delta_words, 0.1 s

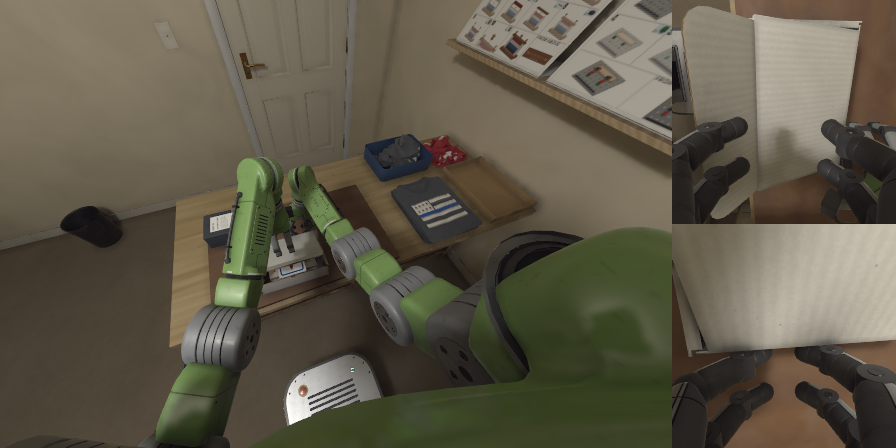R -144 729 506, -16 98 -6, -93 -17 -33, 17, tips 19 -17 147, 18 16 146, -18 17 147, -18 -17 146. L -161 578 360, 0 100 -1, -32 1 95, 57, tips 18 37 147, 18 -37 147, -18 -37 147, -18 37 147. Base. Camera 1590, 0 81 59, 100 0 0

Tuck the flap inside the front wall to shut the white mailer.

R right 0t500500500i500500500m500500500r500501500 L right 7 down 23 near 17 tipaway 1 open 1t500500500i500500501m500500500r500500500 B500500500
